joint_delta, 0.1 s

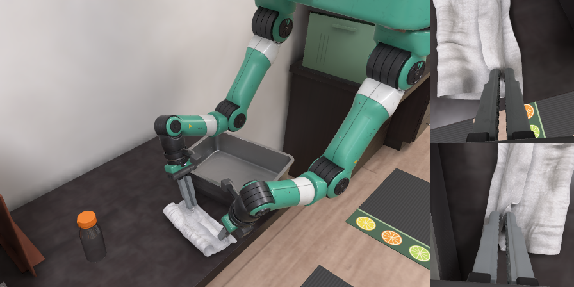R joints -3 25 85 -157 110 -84, 384 -93 763, -3 37 -93, 100 9 0, 8. L joints -4 24 85 -152 106 -78, 383 62 763, -1 -46 -89, -100 1 0, 6. Torso joints 202. Base. Camera 815 588 1524, -50 -66 -56, -80 60 0

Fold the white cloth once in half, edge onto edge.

R499497505496507483515 L501497502498503487515 B500500500
